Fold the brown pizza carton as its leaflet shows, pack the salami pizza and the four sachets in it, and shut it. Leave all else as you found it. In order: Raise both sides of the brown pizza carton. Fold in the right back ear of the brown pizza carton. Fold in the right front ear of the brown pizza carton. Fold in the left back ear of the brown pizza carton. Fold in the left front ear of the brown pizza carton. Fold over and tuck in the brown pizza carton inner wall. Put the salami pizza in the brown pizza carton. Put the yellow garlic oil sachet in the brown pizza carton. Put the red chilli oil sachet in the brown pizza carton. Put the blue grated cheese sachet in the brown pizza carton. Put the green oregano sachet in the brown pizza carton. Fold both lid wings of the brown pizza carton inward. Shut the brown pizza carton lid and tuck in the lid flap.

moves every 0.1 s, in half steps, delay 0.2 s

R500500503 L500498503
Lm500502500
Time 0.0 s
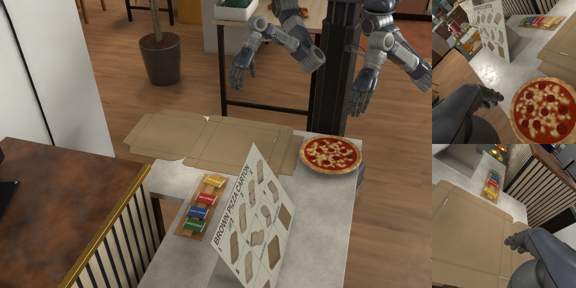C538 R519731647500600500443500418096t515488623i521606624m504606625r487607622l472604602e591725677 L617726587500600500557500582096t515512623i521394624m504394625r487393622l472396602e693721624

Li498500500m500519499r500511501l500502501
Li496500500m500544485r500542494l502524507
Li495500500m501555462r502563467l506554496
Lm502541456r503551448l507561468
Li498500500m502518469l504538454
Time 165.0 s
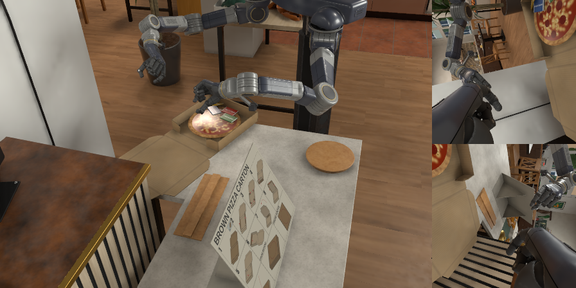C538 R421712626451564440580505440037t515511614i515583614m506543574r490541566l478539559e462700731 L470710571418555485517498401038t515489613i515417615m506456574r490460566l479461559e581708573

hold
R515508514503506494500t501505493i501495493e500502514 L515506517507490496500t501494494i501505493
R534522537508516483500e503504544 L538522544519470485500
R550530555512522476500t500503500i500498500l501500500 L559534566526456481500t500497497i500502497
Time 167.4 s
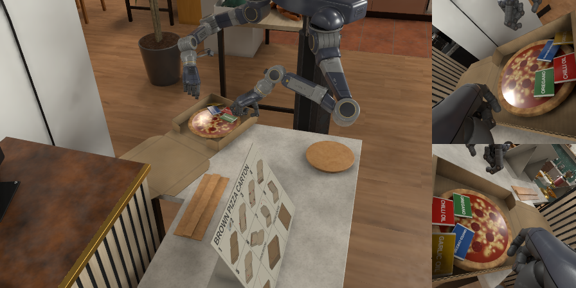C538 R462760669493599492521494402029t516516607i516578607m506543574r490540566l479539559e481718771 L515760624493599491600506496030t516484607i516422608m506456575r490460566l478461560e609734587

hold
hold
L503496500
hold
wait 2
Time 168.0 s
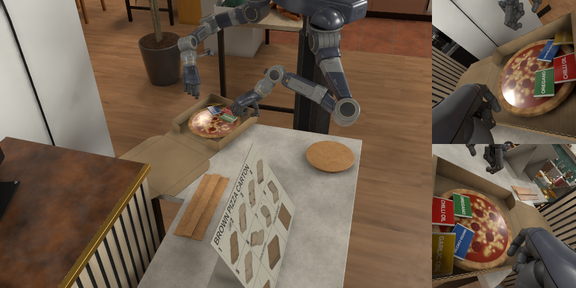C538 R462760669493599492521494402029t516516607i516578607m506543574r490540566l479539559e481718771 L516760623493599491600507496030t516484607i516422608m506456575r490460566l478461560e609734587

R503516500501500501500 L500516503497500497500
R506534500504502504500 L500534503497498494500
R507540498506502505500 L500542503497498494500
R507538498506500505500e500506494 L500540503497500494500
R507540498506500505500e500506494 L500540503496500493500
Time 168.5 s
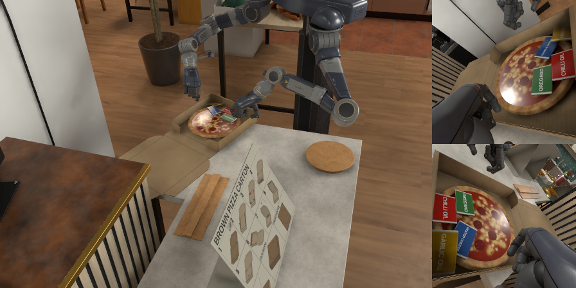C538 R462765669491599494521496402029t516516607i516578607m506543574r490540566l479539559e481720770 L515765624496599490600504497030t516484607i516422608m506456575r490460566l478461560e608735588

R507538498503502506500e501508496 L500536503494500495500
R504522498e501506496 L500522503
Re500502497
R501500501 L503500500
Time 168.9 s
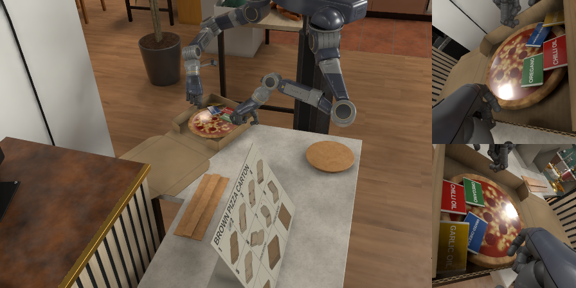C538 R463773668487599497520500402029t516516607i516578607m506543574r490540566l479539559e482722769 L515773624500599486600499497030t516484607i516422608m506456575r490460566l478461560e607737589

hold
Rt500503499i500496500 Lt500497500i500504500
R503500500t501505499i501495500 L499500501t501495500i501505500
R504500498i501495500 Li501505500
Rt501504500i501495500 Lt501496500i501505500
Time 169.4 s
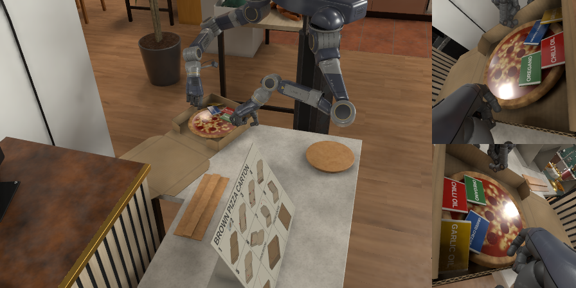C538 R463773668487599497520500402027t516518607i516576608m506543574r490540566l479539559e482722769 L515773624500599486600500497028t516483607i516424608m506456574r490460566l478461560e607737589

Ri500495500 L501500501i500505500
Rt500502500i500495500 Lt500498499i500505500
Rt500502500i500495500 Lt500498499i500505500
Rt500503500i500495500 Lt500497500i500505500
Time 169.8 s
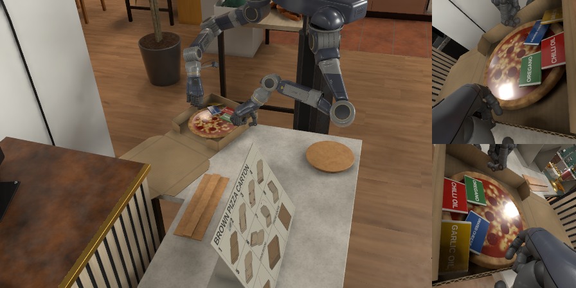C538 R463773668487599497520500402019t517522606i517569608m506543574r490540566l479539559e482722769 L515773624500599486600500497019t517478607i517431608m506456574r490460566l478461560e607737589

Rt501504500i501495500 Lt501497500i501505500
Rt501504500i501495500 Lt501496500i501505500
Rt501504500i501495500 Lt501496500i501505500
Rt500504500i500495500 Lt500496500i500505500
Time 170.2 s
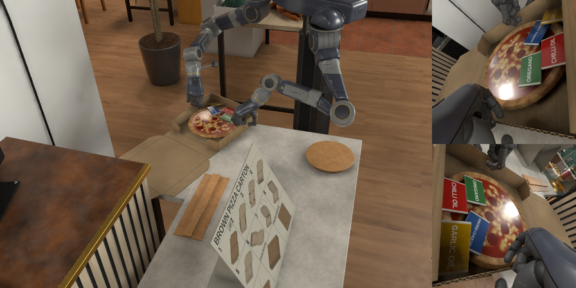C538 R463773668487599497520500402012t517526606i518563608m507543574r490540566l479539559e482722769 L515773624500599486600500497013t517475606i518436608m506456574r490460566l478461560e607737589

Rt500504500i500495500 Lt500496500i500505500
Rt500504500i501495500 Lt500496500i500501500
Rt500504500i501495500 Lt500496500i500500499
Rt500504500i500499500 Lt500496500
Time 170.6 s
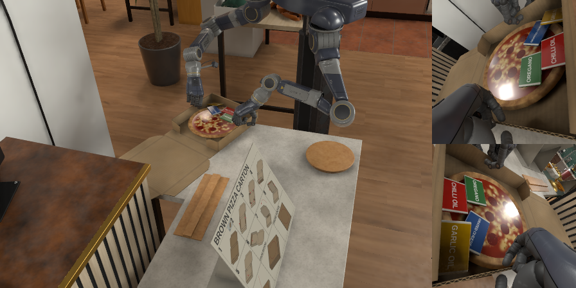C538 R463773668487599497520500402004t518531606i518557608m507543574r490540566l479539559e482722769 L515773624500599486600500497006t518470606i518441609m506456574r490460566l478461560e606737589

Rt500504500i500501500 L501500499t500496500
R504498498501504501500t500499499i500499499 L498498487500504500500t500497500
R507498493500510500500t501503497i501494497m500500499r500500499l500500499 L494498475500508500500t500497500
R510498487500512500500t501506496i502490495m500500497r500500497l500500497 L490498466500512500500
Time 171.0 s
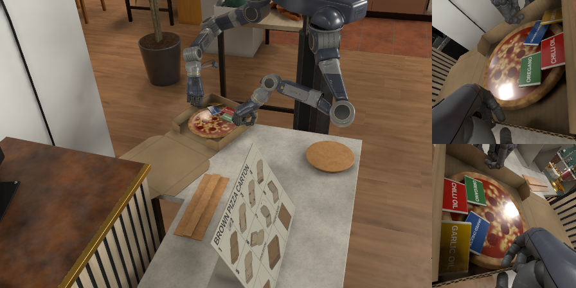C538 R463773668487599497520500402000t517535607i519556608m506543574r490540566l479539559e482722769 L515773624500599486600500496002t518465607i518440608m506456574r490460566l478461560e607736588

R511498483500514500500i501492496m500500497l501500497 L490500461500514500500t500498500
R511498480500514500500t501507497m500500497r500500497 L489498456500514500500t500498500
R509498478500514500500t502509496i501492495m500500497r500500497l501501498 L487498455500514500500
R508498477500514500500t503510495i502491494m500500497l501500498 L487500455501512501500t500498500
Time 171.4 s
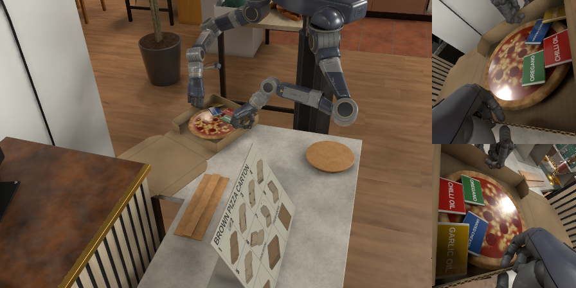C538 R465773665487599499510500401000t516534606i519554608m507543571r490540563l479539557e481723767 L512773617499599486599499487000t518462607i518440608m506456574r490460566l478461560e608730584

R509498476500512500500t503511494i501490493m500500497r500500497l500500498 L487500455501512501500t500497500
R509498473499510501500i499492494m500500497r500501497l500500498 L486498457499510501500t500500499i500501500
R506498473499508501500t503511494i499490494m500500497l500500498 L487498458499508501500t501496496i501506497m500500498r500500498l501500498
R502498474500508500500m500500497r500501498l500501498 L489498462500506500500t501492494i502510495m500500497r500500497
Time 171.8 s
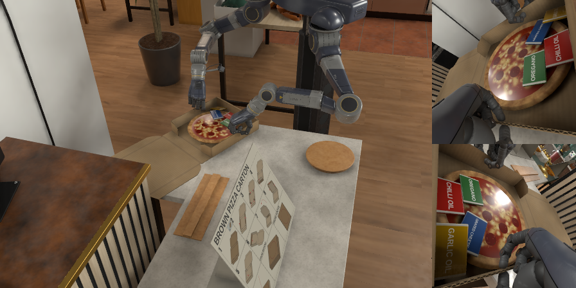C538 R467773660487599500501500400000t516536606i522552607m507543568r490540560l479540554e480726762 L509773607498599487597499478000t518461607i518440608m506456575r490460566l478461560e609724580

R501498476501508501500t506512494r500501498l500501498 L492498465500506500500t501490494i502511494m500500497l501500497e495478487
R499498477m500501498 L495498468i502511494m500500497r500500497l501500497e498480490
R498498479 L496498472500502500500m500500497r500500497
R495500482500502500500r500501499l500501499 L498500476m500500497r500500497l500500498
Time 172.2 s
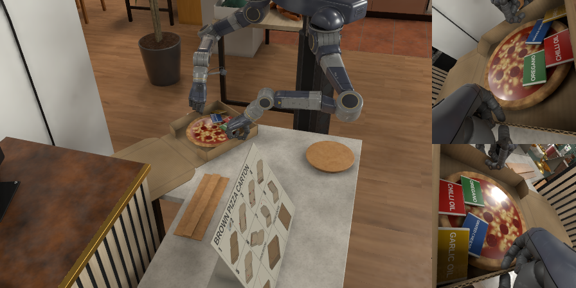C538 R468773653487599501496501400000t514535606i519553608m507544564r490541557l478541552e478727756 L506773599497599487596499473000t517460606i518441608m506456572r490460564l479461557e608720577

R495500485 L499500480t503491495m500500497r500500497l500500498
L500500489m500500497l500500498
Lm500500497r500499497l500499498
hold
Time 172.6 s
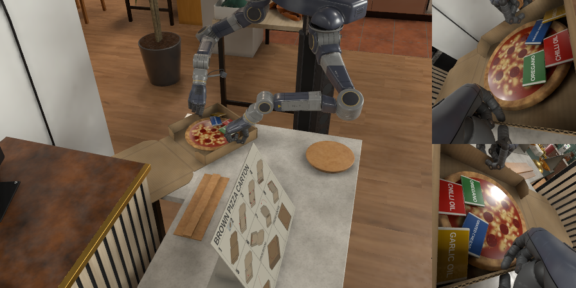C538 R467773649487599501495501400000t514535606i519553608m507544563r490542556l478542551e476727752 L505773595497599487596499472000t516460606i518441608m506456568r490460560l479461554e608718577

R500500503 Lm500500497r500499498l500499498
Rt505509496i501492496r500501500
Rt502503499i501497499 Lm500499498r499499499l500499499
Rt500499500i500501500r500499500 L504502498
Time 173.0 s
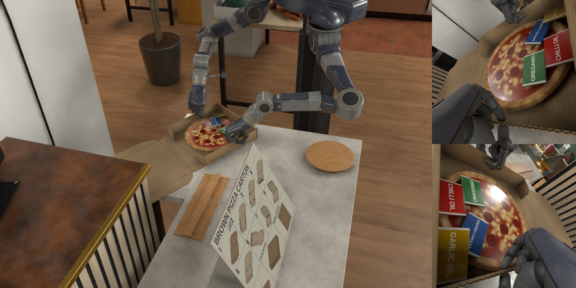C538 R467773649487599501495500400000t514535606i519553608m507544563r490542556l478542551e476727752 L505773594497599487596499471000t516460606i518441607m506456564r490459558l479460552e607718577

Rt500498500i500502500r500499500
Rt500496500i499504500 Lr500499499l500499499
Rt500495500i499505500
Rt501489501i498516499m500499505r500500503l500499504
Rt500483502i497521499m500500506r500499503l500499503
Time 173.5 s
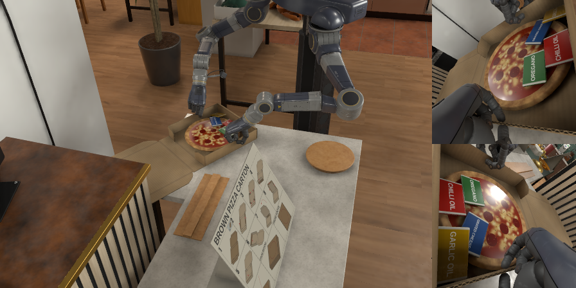C538 R467774649487599501495501400003t514532606i519556608m507544563r490542556l478542551e476727752 L505773594497599487596499471000t516460606i518441607m506455563r490458556l478458551e608719577

Rt499483509i497525510m500500506r500499507l501498505
Rt500482515i498522518m500500506l500500503
Rt502487514l500501503
Rm500500504r499500502l500500502
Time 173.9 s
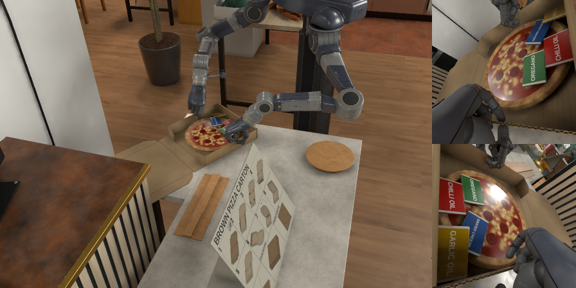C538 R467774649487599501495501400033t514514612i515581614m507544570r491541561l478540555e476727752 L505773594497599487596499471000t516460606i518441607m506455563r490458556l478458551e608718577

Rt501497503r500499503l501499503
Rt501499501r500500502
Rm499500501
Rt499500500
